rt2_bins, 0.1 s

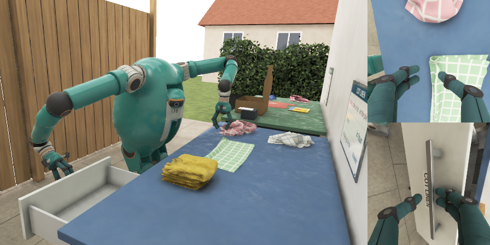R -116 -507 740, 75 0 -66, 66 1 75, 26, tips 0 -22 145, 12 21 146, -12 21 147. L 344 174 905, 2 1 -100, 100 -1 2, 36, tips 0 27 145, 12 -26 147, -12 -26 146. Base. Camera 761 -1164 1290, -43 87 -26, 89 45 4

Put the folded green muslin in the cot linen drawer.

0 122 128 131 128 128 128 201 128 128 128 128 128 128 128 128 128 128 128 128 128 128 128 181 128 128 128 128 128 128 128 128 128 128 128 128
